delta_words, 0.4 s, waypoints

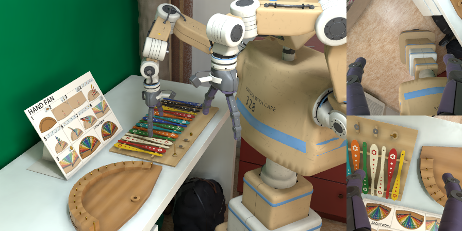R -68 779 1448, 7 100 7, -24 8 -97, 126, tips 0 -74 146, 0 74 147. L 118 510 954, 0 100 0, -44 0 90, 126, tips 0 75 146, 0 -74 147. Base. Camera 1678, 0 46 89, 100 0 0

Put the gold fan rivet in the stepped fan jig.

R right 20 down 44 away 23 tipnear 3 cw 11 tipleft 4t500500500i500500500 L right 0 tipaway 0 B500500500
